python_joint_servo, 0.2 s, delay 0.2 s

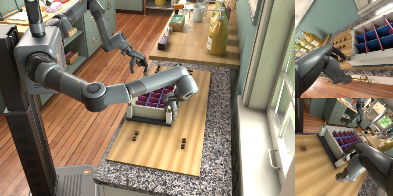R joints 64 58 -49 65 116 -91 -79, 623 -284 111, -1 0 -100, -15 99 0, 37, tips 17 9 124, 27 80 125, 6 44 75, -13 40 66. L joints 105 75 -116 136 48 -63 106, 524 143 112, 1 1 -100, -99 -16 -1, 37, tips 17 -8 123, 26 -79 125, 6 -44 75, -13 -40 67. Torso joints 688. Base. Camera 376 -1301 874, 11 83 -55, 99 -13 0
right.servo_j([1.122, 1.015, -0.854, 1.135, 2.020, -1.591, -1.375])
right.gripper.move(0.037)
right.move_thumb(0.017, 0.009, 0.124)
right.move_index(0.027, 0.080, 0.125)
right.move_middle(0.006, 0.044, 0.075)
right.move_ring(-0.013, 0.040, 0.066)
left.servo_j([1.838, 1.301, -2.023, 2.369, 0.835, -1.093, 1.855])
left.gripper.move(0.037)
left.move_thumb(0.017, -0.008, 0.123)
left.move_index(0.026, -0.079, 0.125)
left.move_middle(0.006, -0.044, 0.075)
left.move_ring(-0.013, -0.040, 0.067)
torso.move(0.688)
base.move(0.000, 0.000, 0.000)

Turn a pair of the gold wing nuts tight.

right.servo_j([1.136, 0.989, -0.856, 1.109, 2.009, -1.594, -1.377])
right.gripper.move(0.040)
right.move_index(0.027, 0.087, 0.125)
right.move_middle(0.006, 0.044, 0.076)
right.move_ring(-0.013, 0.039, 0.067)
left.servo_j([1.833, 1.263, -2.006, 2.343, 0.847, -1.099, 1.865])
left.gripper.move(0.041)
left.move_index(0.028, -0.089, 0.124)
base.move(0.000, 0.000, 0.001)
